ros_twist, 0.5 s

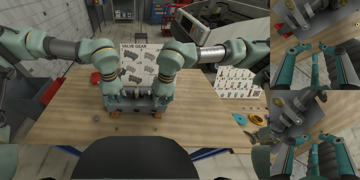R 387 -114 1019, -2 0 -100, -93 -36 1, 24, tips 0 -20 147, 17 10 146, -17 10 147. L 392 98 1027, 0 2 -100, -3 -100 -2, 24, tips 0 20 147, 17 -10 147, -18 -10 147. Base. Head 0 48. Camera 105 0 1423, 67 0 -74, 0 -100 0

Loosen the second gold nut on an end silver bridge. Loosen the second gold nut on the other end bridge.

right_twist: {linear: {x: 0.100, y: 0.003, z: 0.035}, angular: {x: -0.02, y: 0.00, z: -1.85}}
right_gripper: {position: 0.024}
right_thumb: {thumb_x: 0.000, thumb_y: 0.000, thumb_z: 0.000}
right_index: {index_x: 0.000, index_y: 0.000, index_z: 0.000}
right_middle: {middle_x: 0.000, middle_y: 0.000, middle_z: 0.000}
left_twist: {linear: {x: 0.103, y: -0.008, z: 0.038}, angular: {x: -0.01, y: 0.03, z: -1.93}}
left_gripper: {position: 0.024}
left_thumb: {thumb_x: 0.000, thumb_y: 0.000, thumb_z: 0.000}
left_index: {index_x: 0.000, index_y: 0.000, index_z: 0.000}
left_middle: {middle_x: 0.000, middle_y: 0.000, middle_z: 0.000}
cmd_vel: {linear: {x: 0.000, y: 0.000}, angular: {z: 0.000}}
head: {pan: 0.00, tilt: 0.00}
